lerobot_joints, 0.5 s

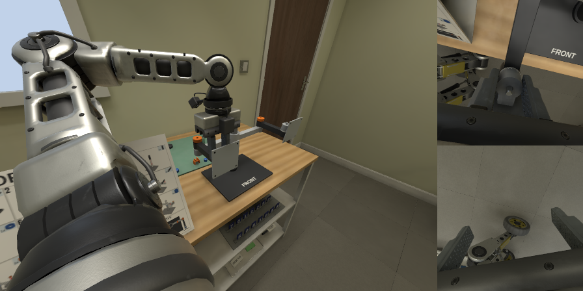R joints 91 134 -124 122 -110 62 -128, 100 -499 717, 0 0 -100, -87 -50 0, 110. L joints 17 118 -4 125 121 -85 -60, 291 358 999, 0 -3 -100, 100 2 0, 31. Torso joints 327. Base. Head 55 30. Camera 92 74 1225, 50 71 -50, 82 -57 0
{"right_j1.pos": 90.7, "right_j2.pos": 134.3, "right_j3.pos": -124.2, "right_j4.pos": 121.6, "right_j5.pos": -109.9, "right_j6.pos": 62.1, "right_j7.pos": -127.6, "right_grip.pos": 100, "left_j1.pos": 16.6, "left_j2.pos": 117.6, "left_j3.pos": -3.9, "left_j4.pos": 124.7, "left_j5.pos": 121.0, "left_j6.pos": -85.3, "left_j7.pos": -60.0, "left_grip.pos": 28, "t1.pos": 326.8, "forward.pos": 0.0, "left.pos": 0.0, "turn_left.pos": 0.0, "pan.pos": 55.0, "tilt.pos": 29.9}

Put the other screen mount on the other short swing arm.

{"right_j1.pos": 90.7, "right_j2.pos": 134.3, "right_j3.pos": -124.2, "right_j4.pos": 121.6, "right_j5.pos": -109.9, "right_j6.pos": 62.1, "right_j7.pos": -127.6, "right_grip.pos": 100, "left_j1.pos": 16.1, "left_j2.pos": 117.5, "left_j3.pos": -3.7, "left_j4.pos": 124.6, "left_j5.pos": 120.8, "left_j6.pos": -85.2, "left_j7.pos": -60.0, "left_grip.pos": 44, "t1.pos": 326.9, "forward.pos": 0.0, "left.pos": 0.0, "turn_left.pos": 0.0, "pan.pos": 55.0, "tilt.pos": 29.9}
